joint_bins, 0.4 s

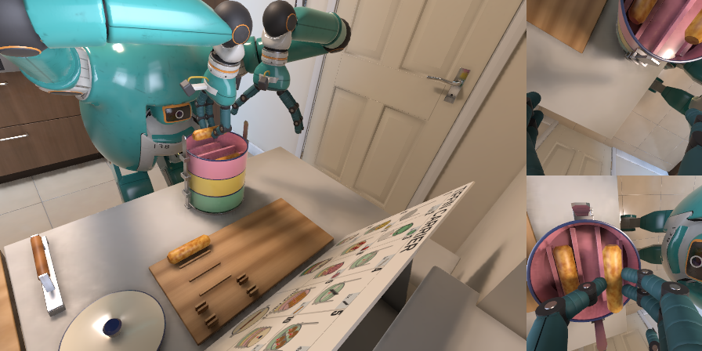R joints 142 49 -83 105 -47 88 85, 356 -7 989, -27 1 -96, -96 1 27, 16, tips 0 -17 144, 12 16 146, -12 16 146. L joints 131 74 -69 126 -63 95 -67, 379 143 985, 1 -1 -100, -87 -49 0, 126, tips 0 91 135, 12 -90 136, -12 -91 136. Torso joints 357. Camera 862 -325 1283, -58 58 -57, 64 76 12

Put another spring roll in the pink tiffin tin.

124 127 120 141 121 113 131 3 128 128 128 128 128 128 128 128 128 128 128 128 128 128 128 128 255 128 128 128 128 128 128 128 128 128 127
